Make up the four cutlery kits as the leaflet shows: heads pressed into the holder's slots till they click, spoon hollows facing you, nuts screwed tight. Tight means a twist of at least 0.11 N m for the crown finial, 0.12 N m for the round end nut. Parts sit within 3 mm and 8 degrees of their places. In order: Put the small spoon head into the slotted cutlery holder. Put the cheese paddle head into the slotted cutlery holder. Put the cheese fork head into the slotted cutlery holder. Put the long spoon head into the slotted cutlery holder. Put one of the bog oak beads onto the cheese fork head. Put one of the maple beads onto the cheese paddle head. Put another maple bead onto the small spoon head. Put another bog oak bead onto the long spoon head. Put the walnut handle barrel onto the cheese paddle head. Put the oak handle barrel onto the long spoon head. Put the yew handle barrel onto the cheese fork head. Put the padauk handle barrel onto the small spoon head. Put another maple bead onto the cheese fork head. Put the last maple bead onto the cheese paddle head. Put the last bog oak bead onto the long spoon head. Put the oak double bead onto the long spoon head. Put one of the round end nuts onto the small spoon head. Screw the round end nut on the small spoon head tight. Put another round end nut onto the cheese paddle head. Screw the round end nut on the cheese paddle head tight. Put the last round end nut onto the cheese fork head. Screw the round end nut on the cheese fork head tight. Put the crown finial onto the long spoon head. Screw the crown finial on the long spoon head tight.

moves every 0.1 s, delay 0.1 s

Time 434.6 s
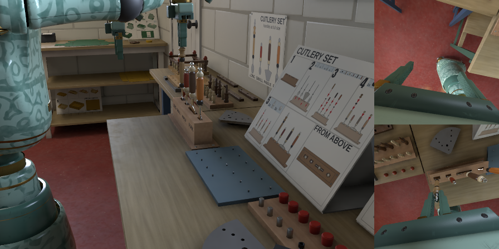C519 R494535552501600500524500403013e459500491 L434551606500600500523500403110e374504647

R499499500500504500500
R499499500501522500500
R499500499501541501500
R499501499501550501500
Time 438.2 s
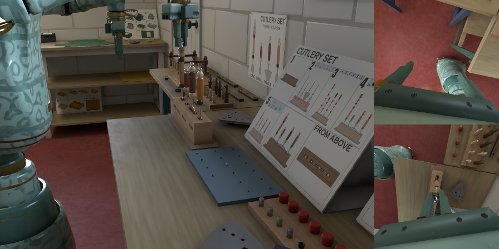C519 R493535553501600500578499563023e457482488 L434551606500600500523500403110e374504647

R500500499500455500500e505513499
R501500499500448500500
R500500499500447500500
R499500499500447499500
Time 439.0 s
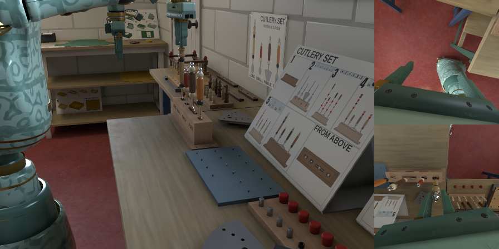C519 R493535553500600500446500584023e460490488 L434551606500600500523500403110e374504647

R500499499500447499500
R500499499500446500500
R499500500500446500500e500504502
R499500500500446499500
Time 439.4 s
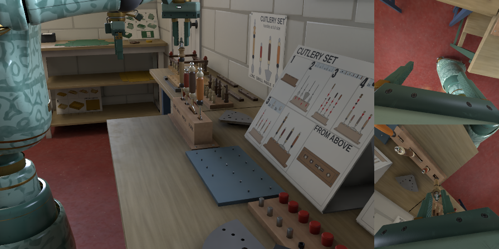C519 R493535553500600501400500507023e460494489 L434551606500600500523500403110e374504647

R499499500500447499500
R500499500499447500500
R500499500499447499500
R499500500500447499500
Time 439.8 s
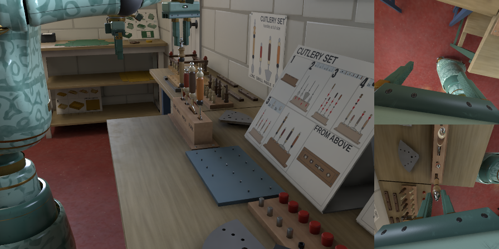C519 R493535553500600500420500439023e459496490 L434551606500600500523500403110e374504647

R500499499500446500500
R500499499500446500500
R500499500500447499500
R500499500500447499500e500502501
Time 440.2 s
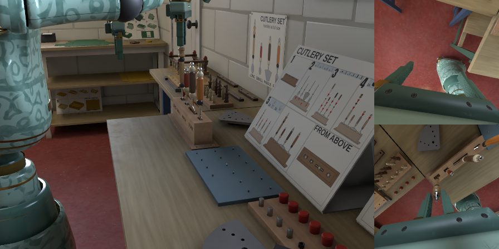C519 R493535552500600500490501400023e459500491 L434551606500600500523500403110e374504647

R499499500500447499500e502498499
R500499499500446499500e502498498
R500499499500446500500
R499499499499447500500e499500501
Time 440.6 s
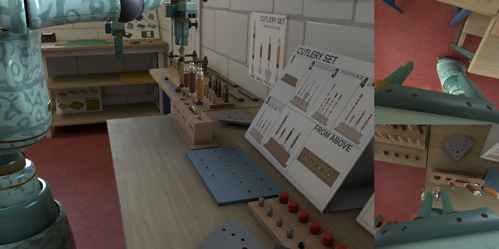C519 R493534552501600501574500432023e459501491 L434551606500600500523500403110e374504647

R499500500499447500500
R500499500500446500500
R500500500500450500500
R500499500500470499500
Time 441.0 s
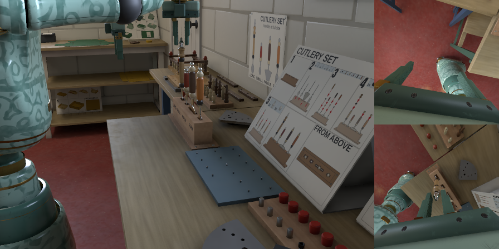C519 R493534552500600500600500497023e458502492 L434551606500600500523500403110e374504647

R499499500500490500500
hold
hold
R500500499500504500478
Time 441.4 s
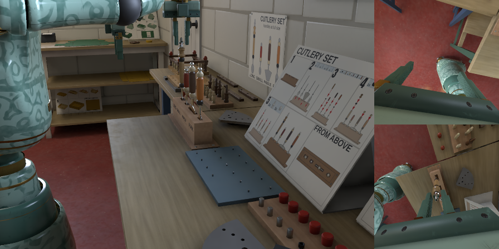C519 R493534552500600500599500515023e458503493 L434551606500600500523500403110e374504647

R500500499500523500500
R499499499500544500500
R499499500500553500500
R499500500501554500500
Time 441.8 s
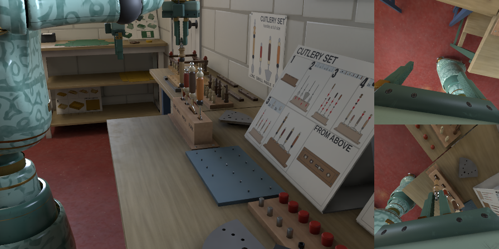C519 R493534552501600500595499470013e459501492 L434551606500600500523500403110e374504647

R499500500501554500500
R499501500500554500500
R500501500500554501500
R500501500501554501500
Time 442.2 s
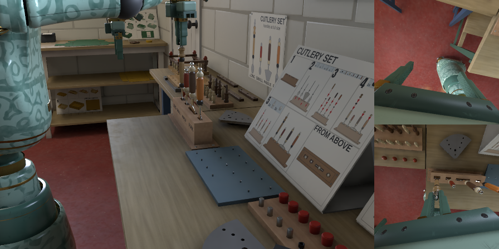C519 R493534552501600500542499409013e459498490 L434551606500600500523500403110e374504647

R499501500501554501500
R499500500500554501500
R499500500500554500500
R499500500500554500500
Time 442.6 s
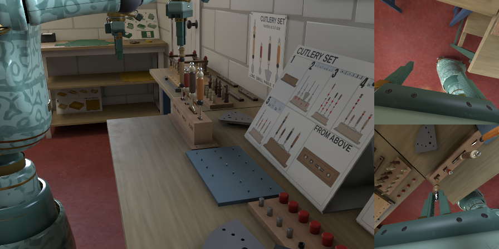C519 R493534552501600500462500408013e460495489 L434551606500600500523500403110e374504647

R500501499500554501500
R500500499500554501500
R500501499500554500500
R499501500500553500500
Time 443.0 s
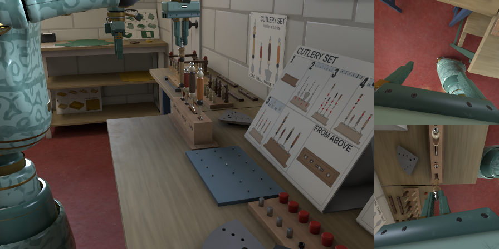C519 R493535552501600500406501466013e460491488 L434551606500600500523500403110e374504647

R499500500500554501500
R499500500500554501500
R499500499500554501500
R499500499501554501500
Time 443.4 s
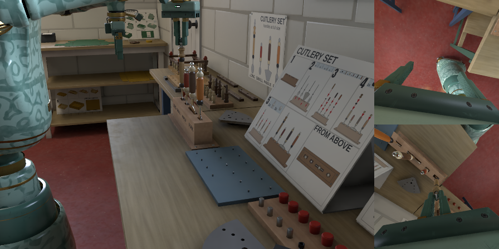C519 R493535552501600500412501547013e459488488 L434551606500600500523500403110e374504647

R500501500501554501500
R500500500500554501500
R499500500500554500500
R499501500500554500500
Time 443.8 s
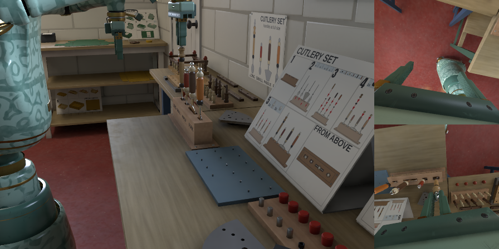C519 R493535552501600500475500597013e458484488 L434551606500600500523500403110e374504647

R499501500500554501500
R499500500500554501500
R500500500500554500500
R500501500500550500500
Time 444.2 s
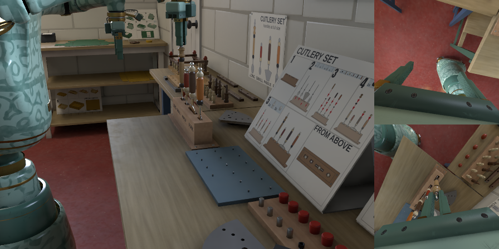C519 R493535552500600500554499584013e457481488 L434551606500600500523500403110e374504647

R499501499500531500500
R499501499500510500500
hold
hold
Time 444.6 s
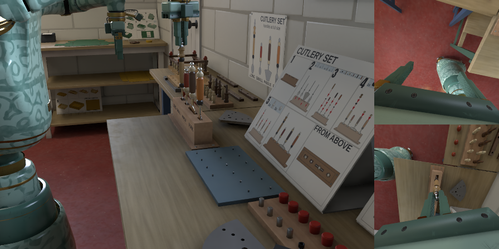C519 R493535552501600501582499557013e457479488 L434551606500600500523500403110e374504647

R500500500500500500500
hold
hold
hold
R500500500500500500500
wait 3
R499500500500497500510
R499501500500490500500
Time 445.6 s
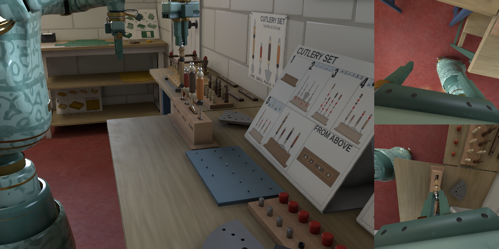C519 R493535552501600501582499557013e457479488 L434551606500600500523500403110e374504647

R500500499500472500500e506513498
R500499499500455500500
R500500499500448499500
R500500500500447499500
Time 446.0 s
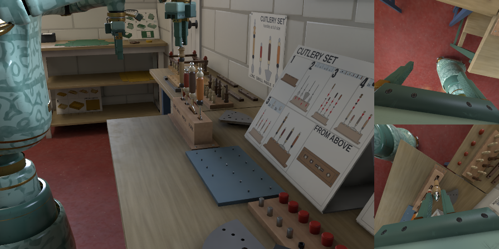C519 R493535552500600501544499590023e458483488 L434551606500600500523500403110e374504647

R500500500499447500500
R500499500499446500500
R499500499500446499500
R499500499500447499500
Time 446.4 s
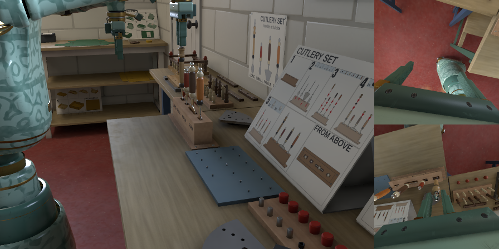C519 R493535553500600500464500593023e459488488 L434551606500600500523500403110e374504647

R500499499500447500500
R500500500500447500500
R500500500500447499500
R499499500499447499500
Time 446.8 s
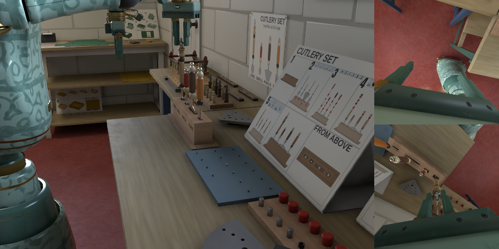C519 R493535552500600501407500537023e460492488 L434551606500600500523500403110e374504647

R499499500499446500500e498505504
R499500500500446500500
R499500500500446499500
R500500500500447499500
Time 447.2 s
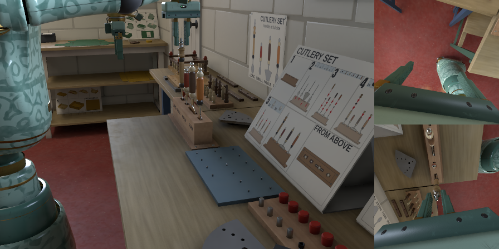C519 R493535552500600500410501457023e460495489 L434551606500600500523500403110e374504647

R500499500500447500500
R500500500500447500500
R500500500500447499500
R499500500500446499500
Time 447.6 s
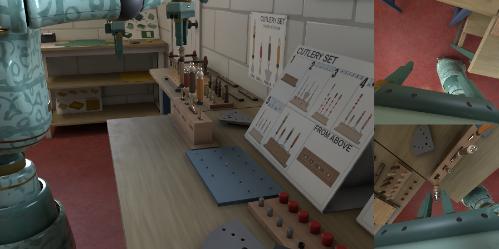C519 R493535552500600501470501405023e459499490 L434551606500600500523500403110e374504647

R499499500500446499500e500502501
R500499500499447499500
R500499499499447500500e499498500
R499500499500447500500e502497498
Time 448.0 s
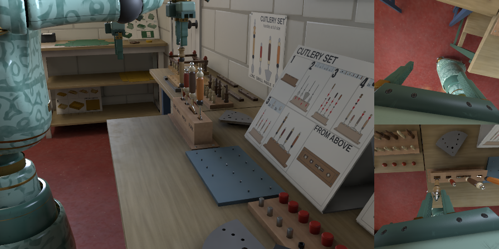C519 R493535553501600500550500413023e459501491 L434551606500600500523500403110e374504647

R500499499500447500500
R499499500500446500500e499501500
R499500500500446500500
R500499499500451499500
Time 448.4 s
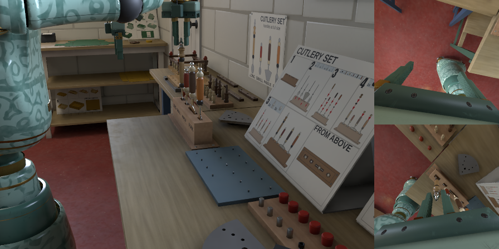C519 R493535552501600500597499478023e459501491 L434551606500600500523500403110e374504647

R500499500500470500500
R500499500500490500500
R499500500
R499500500500500500500
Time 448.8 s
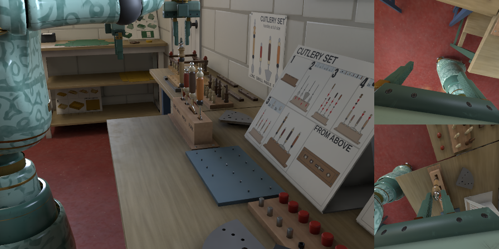C519 R493534552501600500599499515023e458502492 L434551606500600500523500403110e374504647

hold
hold
R500500499500504500478
R500500499500523500500
R499499500500544500500
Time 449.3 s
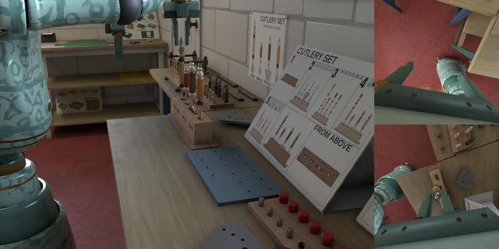C519 R493535552501600500599499513021e458502492 L434551606500600500523500403110e374504647

R499499500500552500500
R499500500501554500500
R499500499501554500500
R499500499501554501500
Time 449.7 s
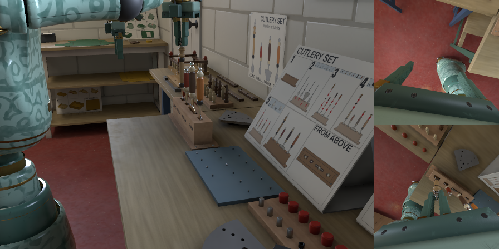C519 R493535552501600500582499443013e459499490 L434551606500600500523500403110e374504647

R500501500500554501500
R500501500500554501500
R499500500500554501500
R499500500500554500500
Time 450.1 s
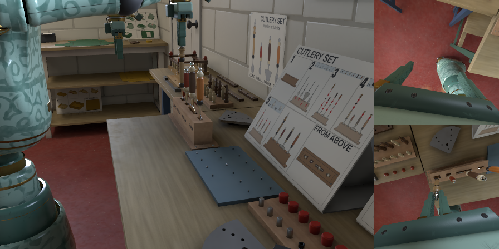C519 R493535552501600500513500401013e460496489 L434551606500600500523500403110e374504647

R500501500500554500500
R500501499501554500500
R500501499501554500500
R500500500500554501500
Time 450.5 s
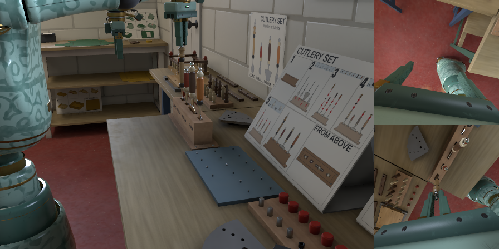C519 R493535552501600500435501424013e460492488 L434551606500600500523500403110e374504647

R500500500500554501500
R499501500500554501500
R499501499500553501500
R499500499500554501500
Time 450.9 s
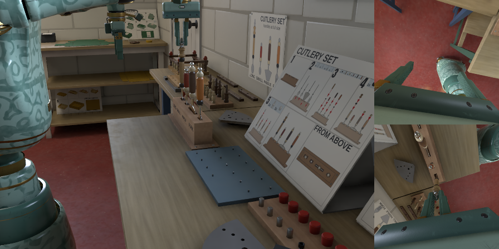C519 R493535552501600500400501496013e460489488 L434551606500600500523500403110e374504647

R499500500500554501500
R499500500500554500500
R499501500500554500500
R499500500500554501500
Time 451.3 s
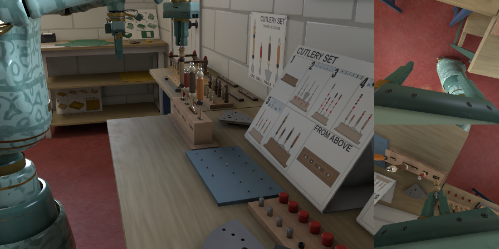C519 R493535552501600500430501571013e459485488 L434551606500600500523500403110e374504647

R499500500501554501500
R499501500501554500500
R499501500500554500500
R499501500500554501500
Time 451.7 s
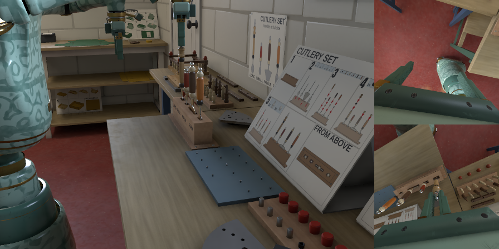C519 R493535552501600500506500600013e458482488 L434551606500600500523500403110e374504647

R499500500500554501500
R499500500500549500500
R499500500500530500500
R499500500500510500500
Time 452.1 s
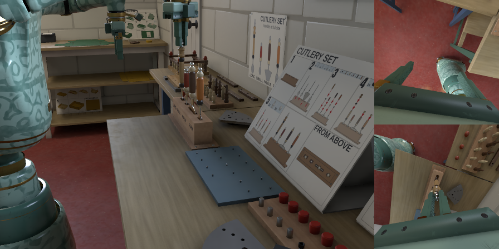C519 R493535552501600500576499565013e457479488 L434551606500600500523500403110e374504647

hold
hold
R500500500500497501510
R500500500500491501500
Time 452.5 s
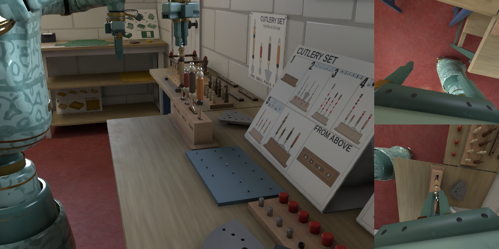C519 R493535552501600500581499558013e456478489 L434551606500600500523500403110e374504647

R499500500500473500500e506514497
R500500499500456499500e509521494
R501500498500448499500
R500500499500447500500
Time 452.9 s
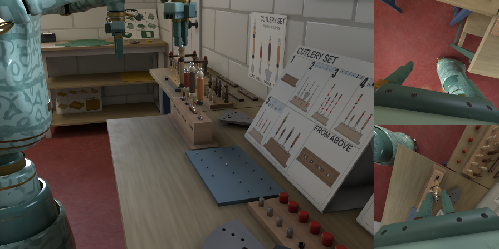C519 R493535552501600501553499585023e458484488 L434551606500600500523500403110e374504647

R499499500500447500500
R499499500500447499500
R500500500500446499500
R500500500499446499500
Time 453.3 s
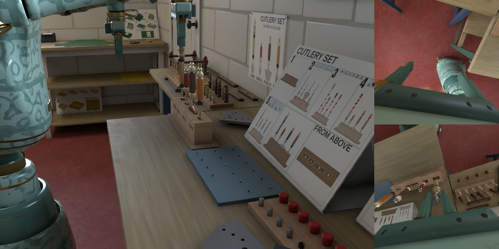C519 R493535552501600501474499597023e460489487 L434551606500600500523500403110e374504647

R500500500499446499500
R500499499500447500500
R500499499500447500500
R499500499500447499500e501505501
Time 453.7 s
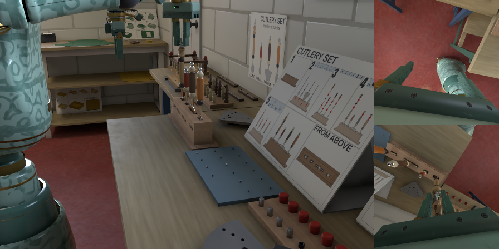C519 R493535552500600501411500546023e460493488 L434551606500600500523500403110e374504647

R499500500499447499500
R499500500499447500500
R500500500500446500500
R500499500500446499500
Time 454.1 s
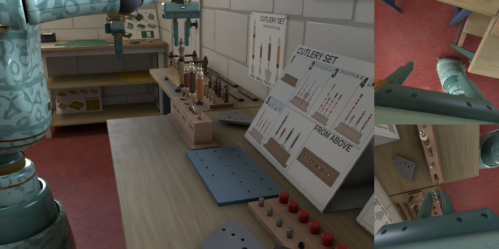C519 R493535552500600500406500467023e460496489 L434551606500600500523500403110e374504647

R499499500500447499500
R499499500500447499500
R500500500500446499500
R500500500499446500500
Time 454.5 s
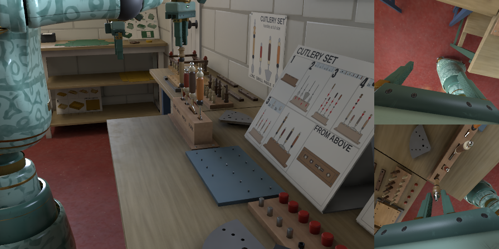C519 R493535552501600501460501408023e459499490 L434551606500600500523500403110e374504647

R500500499499447500500e500500501
R500499499500447499500
R500499499500447499500e502499498
R499499500500447500500
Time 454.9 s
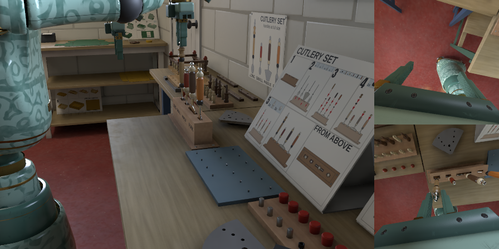C519 R493535552501600500540500409023e459501491 L434551606500600500523500403110e374504647

R499499500500446500500e500499500
R499500500500446500500
R500499499500447500500
R500500500500450500500
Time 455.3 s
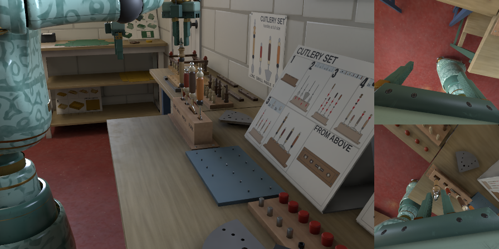C519 R493535552501600500595500467023e459501491 L434551606500600500523500403110e374504647

R500500500500469499500
R499500500500490499500
hold
hold
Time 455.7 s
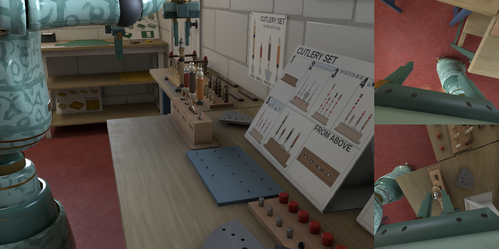C519 R493535552501600501599499515023e458503492 L434551606500600500523500403110e374504647

R500499500500504500478
R500499500500522501500
R499499500500541501500
R499499499500549500500
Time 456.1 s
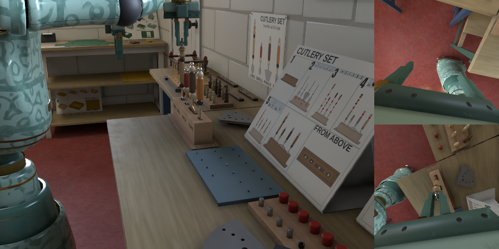C519 R493535552500600500600500500013e458502492 L434551606500600500523500403110e374504647

R499500499500550500500
R499500499500551500500
R499501500500551501500
R500501500501550501500
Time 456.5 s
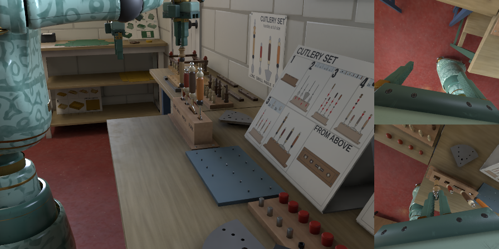C519 R493535552501600500565499424013e459499490 L434551606500600500523500403110e374504647

R500501500501550500500
R500501500500550500500
R499501500500551501500
R499501499501551501500
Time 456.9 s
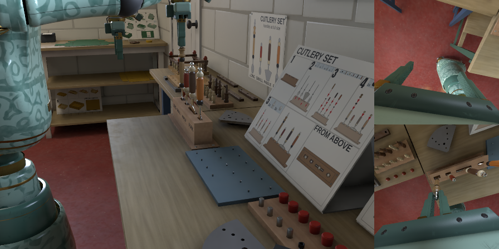C519 R493535552501600500504500400013e460496489 L434551606500600500523500403110e374504647

R500500499501550500500
R500500500500550501500
R500501500500550501500
R499501500500550500500
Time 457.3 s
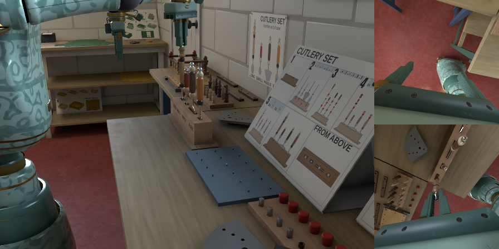C519 R493535552501600500433501426013e460493488 L434551606500600500523500403110e374504647

R499500499500550500500
R499501499500550501500
R499501499500551501500
R499500500500550501500
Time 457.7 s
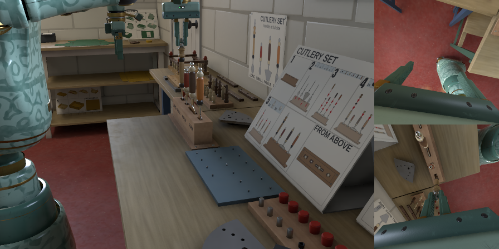C519 R493535552501600500400501494013e460490488 L434551606500600500523500403110e374504647

R499500500500550501500
R499501500500551501500
R499500500501550501500
R499500500501550500500
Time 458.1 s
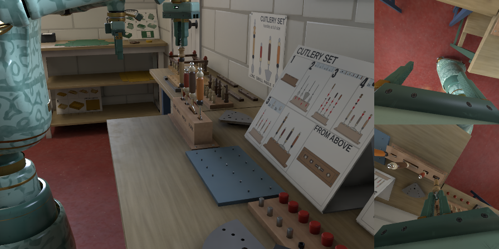C519 R493535552501600500425501566013e459487488 L434551606500600500523500403110e374504647

R499500500500550500500
R499501500500551501500
R499500500500551501500
R499500500500550500500
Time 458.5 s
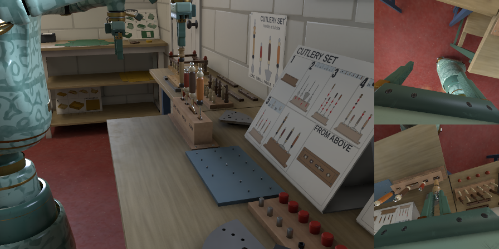C519 R493535552501600500493500600013e458483488 L434551606500600500523500403110e374504647

R499501500500550500500
R499501500500550500500
R499500500500547500500
R499500500500528501500
